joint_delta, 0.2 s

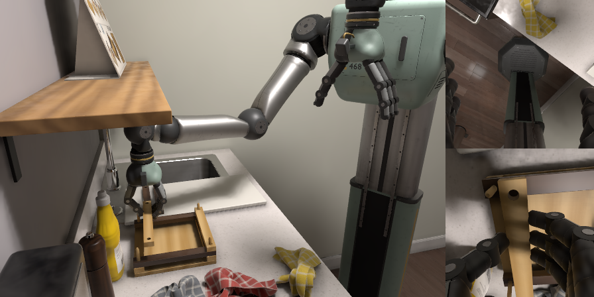R joints 38 7 13 64 -9 -102 -154, 658 -364 1009, 0 0 -100, -85 52 0, 18, tips 0 -19 144, 23 16 146, 0 16 146, -23 16 146. L joints 133 23 -104 120 -73 36 -82, 406 63 1327, 0 0 -100, 0 -100 0, 126, tips 0 76 145, 23 -74 147, 0 -74 147, -23 -74 147. Torso joints 939. Base. Camera 1057 343 1465, -66 -67 -33, -71 70 -1

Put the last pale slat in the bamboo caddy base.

R505501499492500506501485t500525489i500485493m500484493r500485494 B500500500
